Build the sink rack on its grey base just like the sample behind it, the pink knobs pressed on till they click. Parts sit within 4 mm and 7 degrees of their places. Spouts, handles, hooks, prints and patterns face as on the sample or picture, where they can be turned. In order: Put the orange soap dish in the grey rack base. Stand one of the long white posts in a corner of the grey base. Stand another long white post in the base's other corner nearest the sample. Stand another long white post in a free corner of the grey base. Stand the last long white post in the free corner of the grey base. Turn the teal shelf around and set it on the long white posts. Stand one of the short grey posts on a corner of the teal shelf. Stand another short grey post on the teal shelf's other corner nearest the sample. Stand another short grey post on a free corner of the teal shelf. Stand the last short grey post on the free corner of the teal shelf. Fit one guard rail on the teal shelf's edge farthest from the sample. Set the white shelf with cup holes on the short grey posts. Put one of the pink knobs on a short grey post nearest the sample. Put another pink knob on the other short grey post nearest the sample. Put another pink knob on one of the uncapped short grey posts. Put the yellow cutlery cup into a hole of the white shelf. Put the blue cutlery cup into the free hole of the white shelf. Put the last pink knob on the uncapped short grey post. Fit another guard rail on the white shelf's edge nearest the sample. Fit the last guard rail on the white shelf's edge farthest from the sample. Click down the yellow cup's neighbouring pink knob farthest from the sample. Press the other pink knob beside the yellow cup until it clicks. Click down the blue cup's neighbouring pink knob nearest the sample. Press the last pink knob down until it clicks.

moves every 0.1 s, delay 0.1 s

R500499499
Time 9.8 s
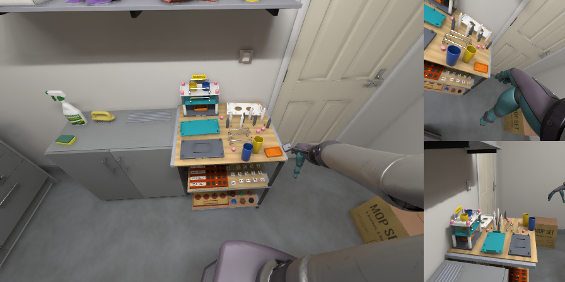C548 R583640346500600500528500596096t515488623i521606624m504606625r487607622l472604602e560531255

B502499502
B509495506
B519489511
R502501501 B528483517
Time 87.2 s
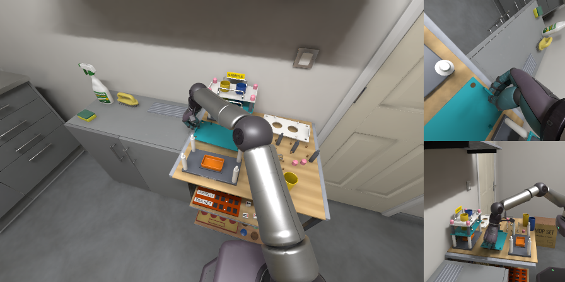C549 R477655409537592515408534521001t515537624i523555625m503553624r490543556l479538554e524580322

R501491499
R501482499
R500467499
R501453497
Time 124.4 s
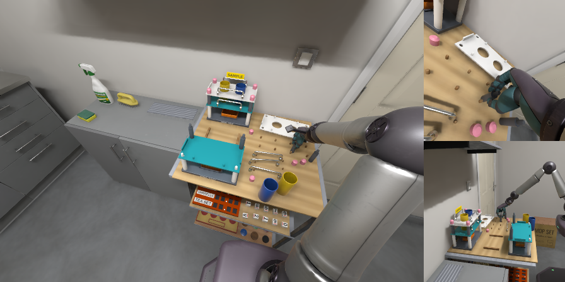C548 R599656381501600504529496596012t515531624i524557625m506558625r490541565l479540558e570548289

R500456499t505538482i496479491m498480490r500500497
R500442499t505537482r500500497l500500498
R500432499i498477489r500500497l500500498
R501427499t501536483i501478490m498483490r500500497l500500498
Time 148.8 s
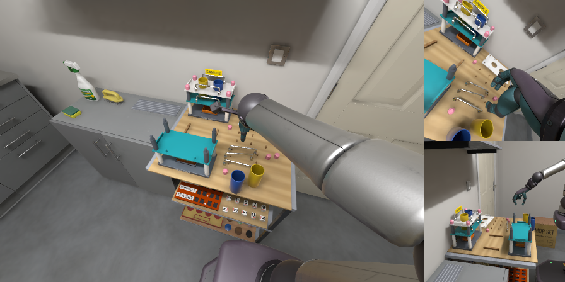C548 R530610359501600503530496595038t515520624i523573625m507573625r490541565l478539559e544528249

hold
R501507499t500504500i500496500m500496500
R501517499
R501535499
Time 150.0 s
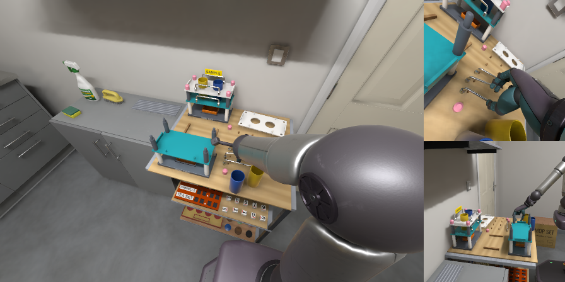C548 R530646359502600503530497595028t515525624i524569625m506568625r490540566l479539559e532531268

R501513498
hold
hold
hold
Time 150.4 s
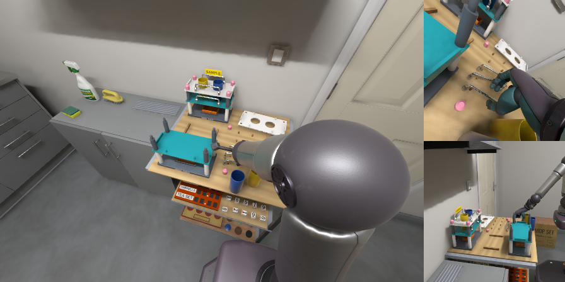C548 R530651358501600503530497595029t515525624i524569626m506568625r490540566l479539559e527533272

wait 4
R500499500
hold
hold
hold
R500505499t500505500i500495500m500495500
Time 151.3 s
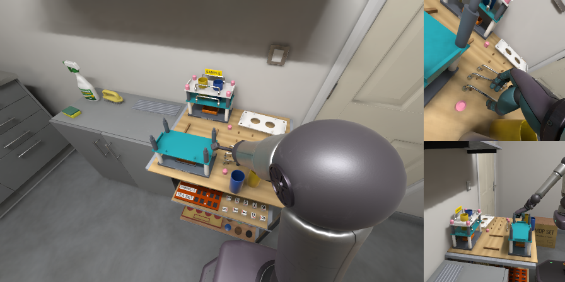C548 R530651359501600503530496595029t515525624i524569626m506568625r490540566l479539559e527533272

R500509499t500510498i500495499m500495499r500500499
R500512499t500504500i500496500m500496500r499500500
R500512499t501512497i499494498m500494498r500500499l500500499
R501510499t500498501i500499500m500499500r500500501l500499500
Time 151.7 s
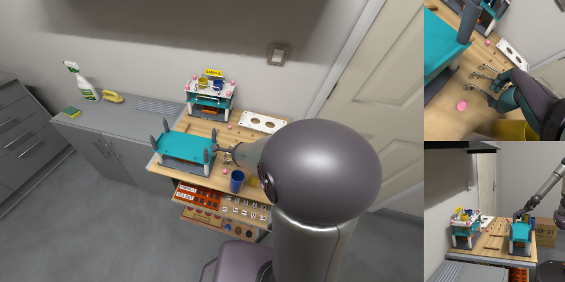C548 R530653359501600503530497595017t515532624i524564625m506563625r490540566l479539559e524534273

R501507499t501508498i500496499m500495499r500500499l500500499
Rt499494501i501502501m500502501r500500501l500500501
R501501499t499495501
hold
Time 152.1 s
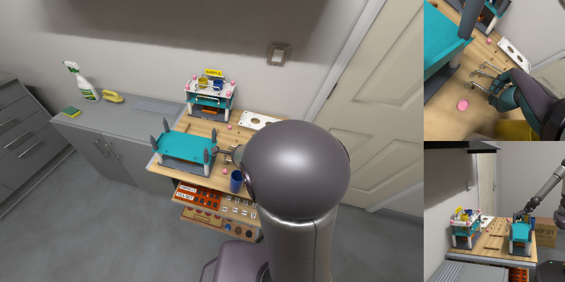C548 R530656359501600503530497595012t516534623i524562625m506561625r490540566l479539559e520536275

hold
Rm500501500
hold
Rt500505500i500496500m500496500
hold
Ri500495500m500495500
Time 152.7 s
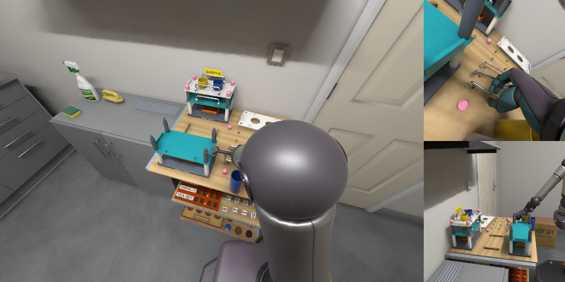C548 R530656359501600503530497595013t515533624i524561625m506561625r490540567l479539560e519536275

Rt500504500i500495500m500495500
Rt500504500i500495500m500495500
Rt500504500i500495500m500495500
Rt500502499i499499499m500499499r500500499
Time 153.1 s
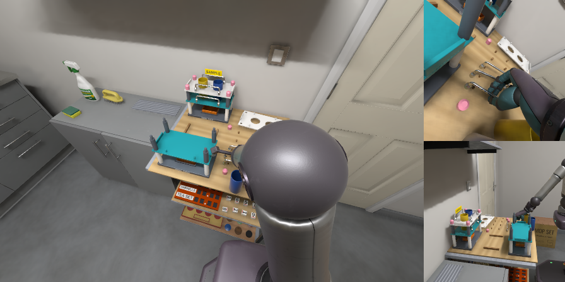C548 R530656359501600503530496595005t515536625i524556626m506556626r490540567l479539560e519536275

Rt501507497i499498498m500498498r500500498l500500498
Rt501512496i498496498m500496498r500500497
Rm500496498r500500497l501500497
R501498499m499495498r500500497
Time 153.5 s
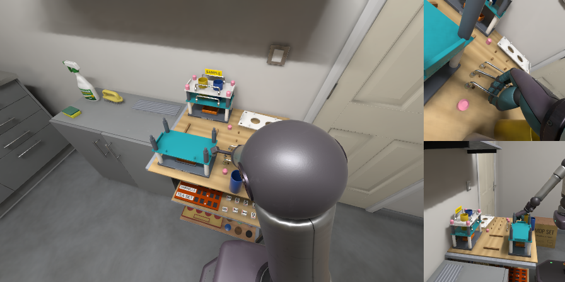C548 R530656359501600503530497595003t515538624i523556625m507556625r490540564l478539558e519536275

R501493499i499494498r500500497l501501497
R501486499r500500497
R500473499r500500497l500500498
R501460499r500500497l500500498
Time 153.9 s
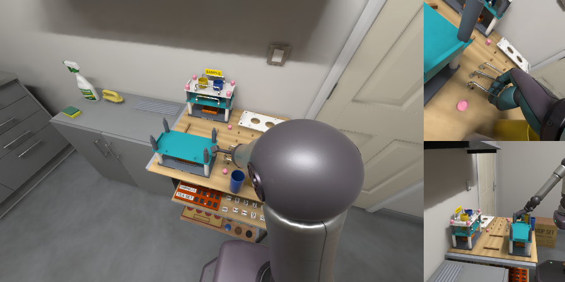C548 R530654359501600503530496595003t515538624i523556625m506556625r490540560l479540555e522535274

R500446499
R498437498500499501500r500501498l500501498
R490433498
R479434497
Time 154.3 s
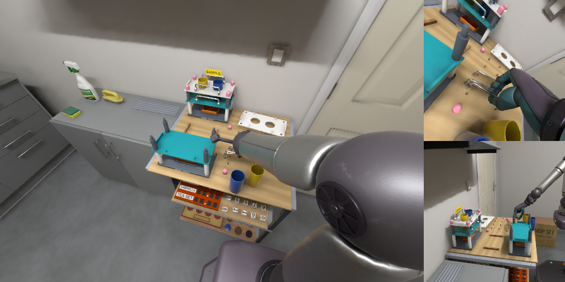C548 R529638359501600504530496595003t515538624i523556625m506556625r490540558l479541552e534530265

R465441497r499501499l500501499
R454449496
R444458496
R438464496r500502499
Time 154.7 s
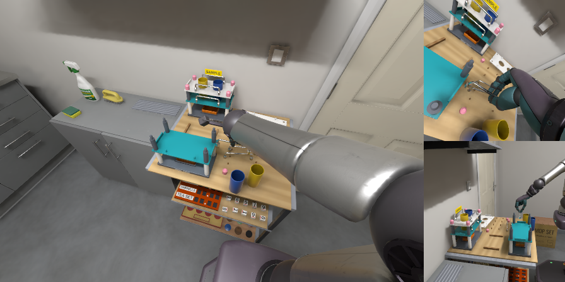C548 R518620359501600504530496595003t515538624i523556625m506556625r490541557l478542551e540529256

R435469496
R434471496500499500500
R434472496
R434473496
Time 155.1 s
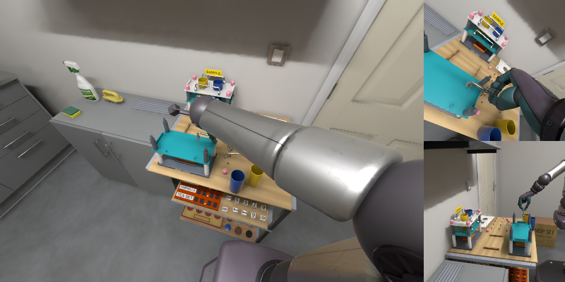C548 R498610358501600503529496596003t515538624i523556625m506556625r490543556l478542551e538529257

R433476496
R433483496
R439502497
R449523497
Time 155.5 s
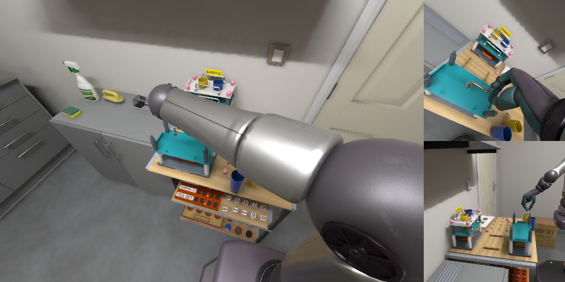C548 R477603357501600503529496596003t515538624i523556625m506556625r490543556l478542551e531530263

R467541498500500500500
R483549498
R494543498
R499532498
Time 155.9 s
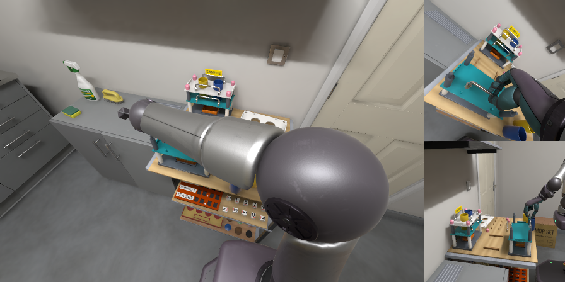C548 R467615357501600503529496596003t515538624i523556625m506556625r490543556l478542551e523534270

R501520499e491503502
R501512499
hold
hold
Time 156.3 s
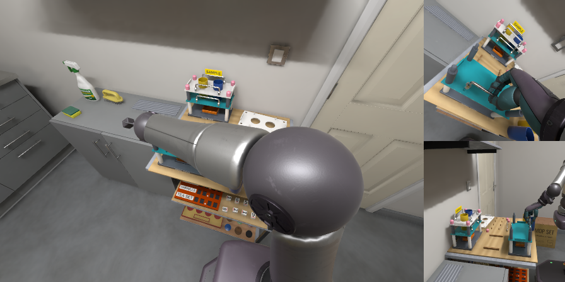C548 R466622357501600503529497596003t515538624i523556625m506556625r490543556l478542551e520535271

hold
hold
R501502499500499500500
R501504499t500510496m500495497
R502507499
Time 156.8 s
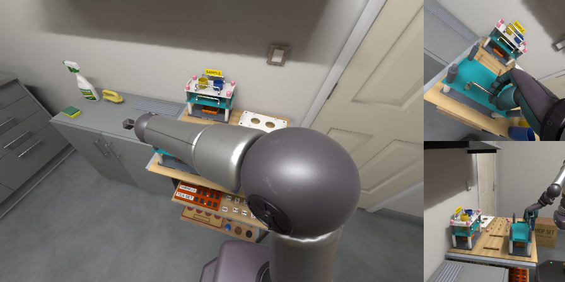C548 R466623357501600503528497596003t515538624i523556625m506556625r490543556l478542551e519535271

R502508499501499500500
R501508499
R500507499
hold
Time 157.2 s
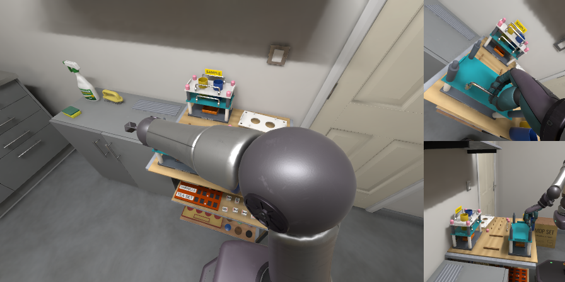C548 R467625357501600504527496596003t514537624i523555625m506556625r490543556l478542551e519535271

hold
hold
hold
R501503499
R501505499
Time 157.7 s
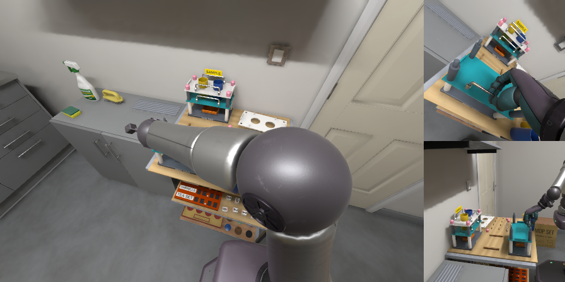C548 R466626357501600504527496596003t514537624i523555625m506555625r490543556l478542551e518536272

R501505499
hold
hold
hold
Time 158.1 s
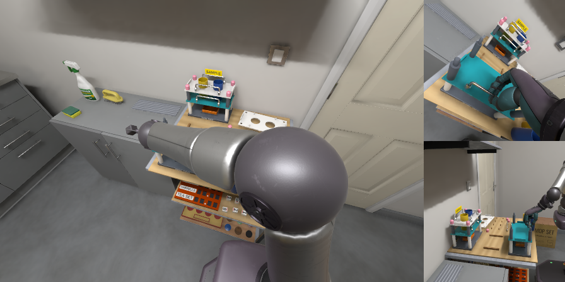C548 R467628357501600504527496596003t514537624i523555625m506555625r490543556l478542551e518536272

hold
R501502499t500505499i500498499m500498499
R501504499t499500500i500499500m500499500
Rt500498500i500502500m500502500
Rt500496500i500504500m500504500
Rt500490500i500512500m500512500r500499502l500499501
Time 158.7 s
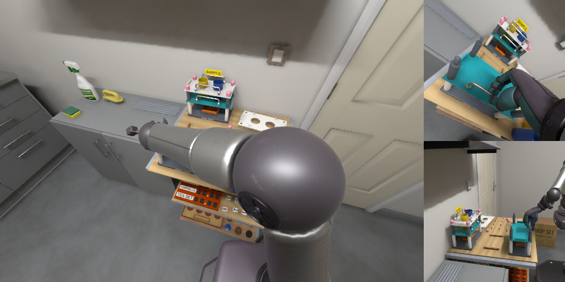C548 R467629357501600504527496596006t514536624i524556625m506556625r490543556l478542551e517536272

R501497499t501488500i500514500m500513500r500497503l500499503
R501490499i500510500r500499505l500499503
R501480499r500499503l501498506
R501464499500502500500r500500502
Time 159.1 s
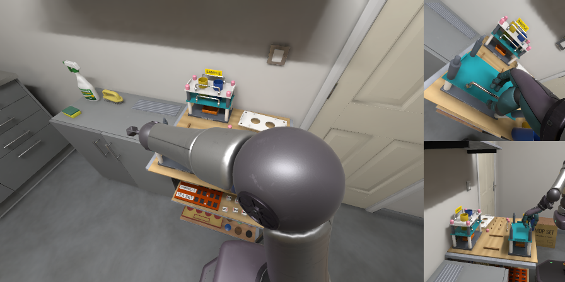C548 R467628357501600504527496596030t515524624i524570625m506570625r490541559l478541554e517536272

R501450499499504501500r500500502l500500503
R505438501498508501500r500500502l500500502
R513435505498512502500r500500502
R530447513497517503500r500500502
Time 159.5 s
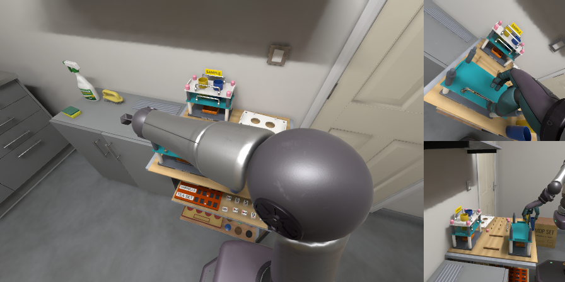C548 R467615357501600503531497595033t515523624i524571625m506571625r490541562l478539558e521534270

R548467521497520505500r500500502
R561490526497523505500r500500502
R567506529497524506500
R568516530497525506500
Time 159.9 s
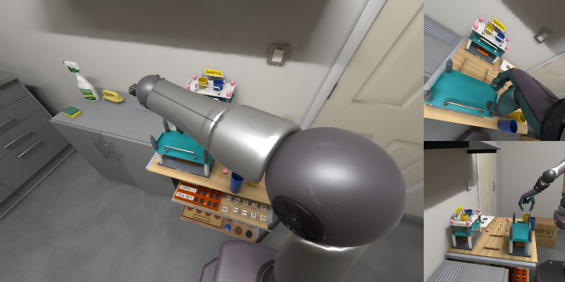C548 R478602362497600501549501587033t515523624i524571625m506571625r490541565l478539559e525533269

R568521530498525506500
R569523530498525506500
R569523530499525506500
R569523530499525506500
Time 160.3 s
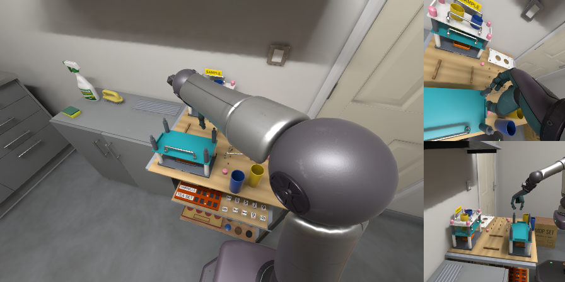C548 R499608372490600499570507571033t515523624i524571625m506571625r490541565l478539559e526534273

R568523530500525506500
R568523529500525506500
R568523528500525506500
R569523528501525506500
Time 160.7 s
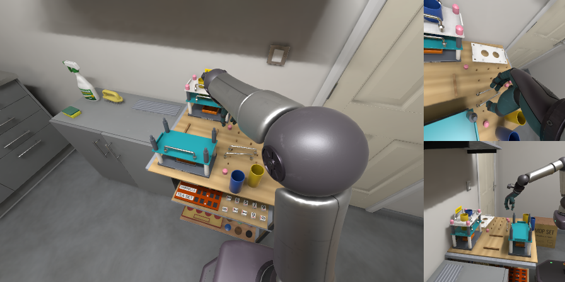C548 R520616381484599502586513550033t515523624i524571625m506571625r490541565l478539559e527536281

R569523528501525506500
R569523529502525506500
R568523529502525506500
R568523528503525506500
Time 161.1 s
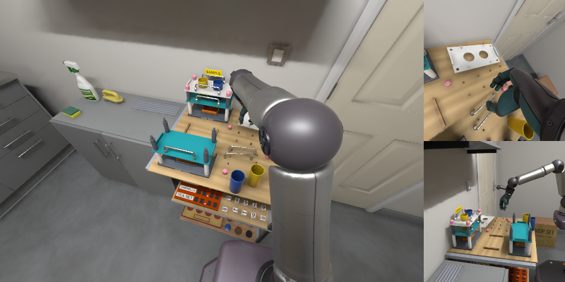C548 R541623391478597508595519525033t515523624i524571625m506571625r490541565l478539559e529541292

R568523528503524506500
R567523528504524506500
R568523528504525505500
R567524528505525505500
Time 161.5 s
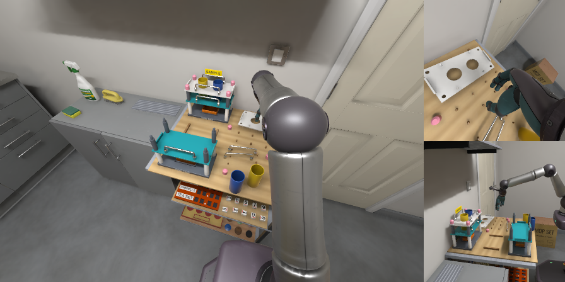C548 R561631400475595516597525500033t515523624i524571625m506571625r490541565l478539559e535549305

R567524528505525504500
R566525528505522504500
R566526527504520504500
R561529525503515503500
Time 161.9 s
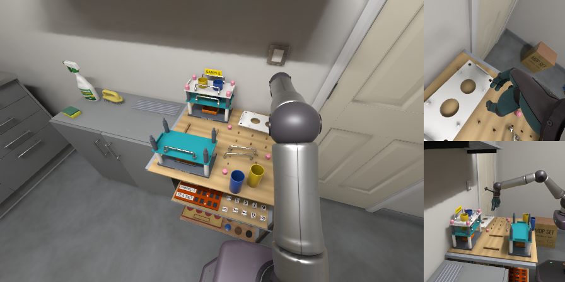C548 R582638410476593527592531476033t515523624i524571625m506571625r490541565l478539559e543561317

R554532522502511502500
R538530515
R523525509
R511517503501502500500
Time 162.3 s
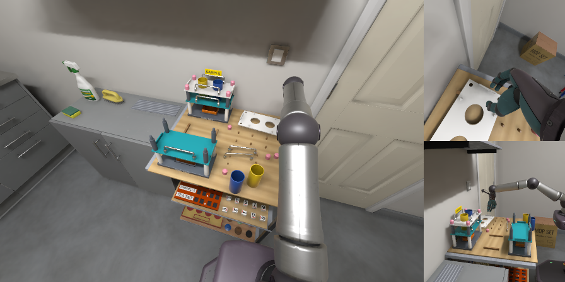C548 R599648418478592533587534464033t515523624i524571625m506571625r490541565l478539559e555577326

R504511500
R502506499
hold
hold
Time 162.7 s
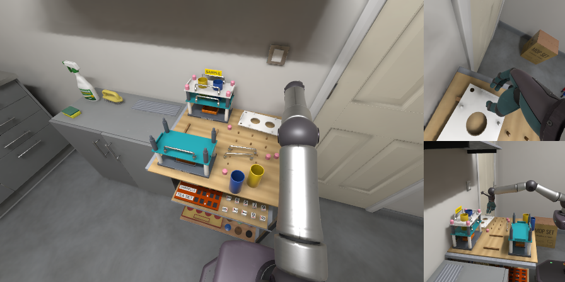C548 R602652419478592534586534462033t515523624i524571625m506571625r490541565l478539559e556580327

hold
hold
R501505498t500504501i500495500m500496501
R501511498
R501515498501500500500t500504500i500496500m500496500
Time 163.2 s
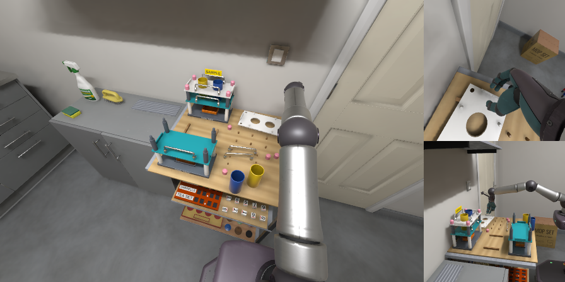C548 R602653419479592534586534462029t515525624i524568625m506569625r490541565l478539559e556580328

R500515499t500505499i500497500m500497499
R500512499t501512497i499494499m500494498r500500498l501500498
R500509499t500503499i500498499m500498499r500499500l501500500
Rt500497501i500502500m500501501r500499501
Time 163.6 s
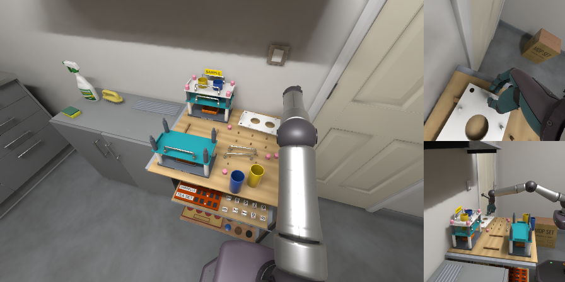C548 R602658419479591534586534463014t516534623i523562625m506563624r490541564l479539558e556582328

hold
Rr500500501l500500501
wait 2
Rt500506500i500496500m500495500
hold
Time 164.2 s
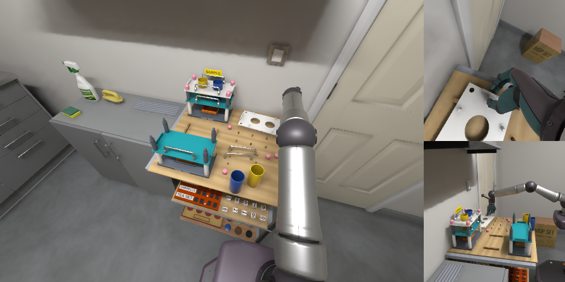C548 R602659419479591534586534463021t515529624i523565625m506565625r490540566l479539560e556582328

Ri500496500m500495500
Rt500505500i500496500m500495500
Rt500504500i500496500m500495500
Rt500504500i500496500m500494500
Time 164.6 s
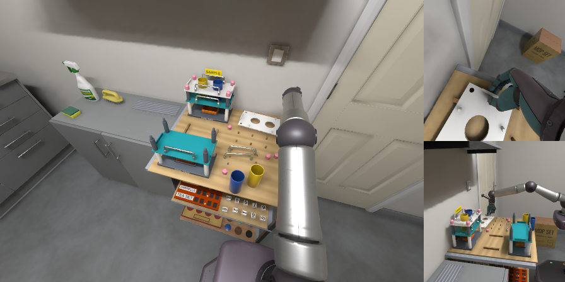C548 R602659419479591534586534463009t515535624i523560625m506559626r490540566l479539560e556582328

Rt499500500i500496500m500499499
Rt500500499i500495500m500500499
Ri500495500
hold
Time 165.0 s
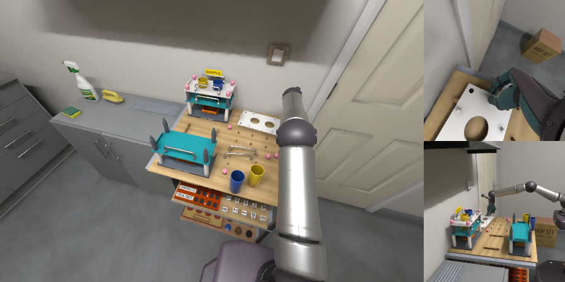C548 R602659419479591534586534463005t515536625i524555625m506557626r490540566l479539560e556582328

Rt501512497i499496498m500495498r500500499l500500499
Rt502523492i498492496m499490495r500500497l500500497
Rt503529487i497488494m499487493l501500497
Rt503527488r500500497l501501497
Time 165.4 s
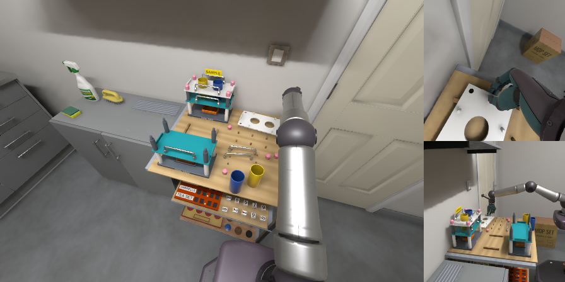C548 R602659419479591534586534463002t515538624i524554625m506555625r490540565l479539559e556582328

Rr500500497l501501497
Rr500500497
Rr500500497l500500498
hold
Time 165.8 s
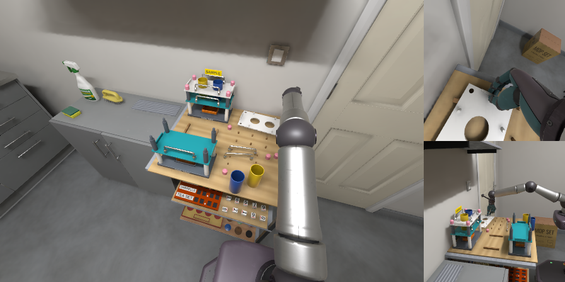C548 R602659419479592534586534463001t515538624i523553625m506555625r490540561l479540555e556582328

Rr500501497l500500498
hold
hold
Rl501498502
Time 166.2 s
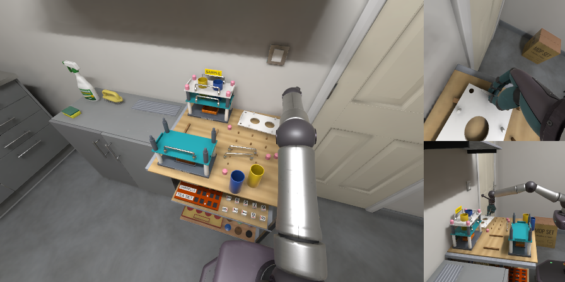C548 R602659419479592534586534463001t515538624i523553625m506555625r490541558l479540552e556582328

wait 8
R501492498
R501485498
R501480498
R500479499
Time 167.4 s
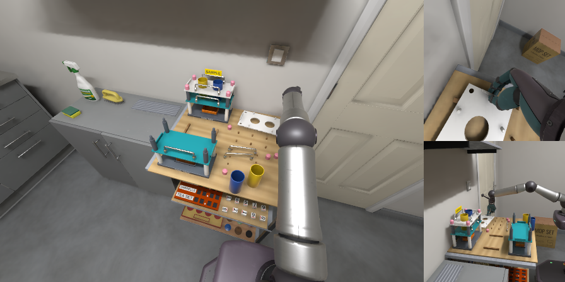C548 R602658419479592534586534463001t515538624i523553625m506555625r491541558l479538554e556582328

R500483499
R500487499
hold
hold
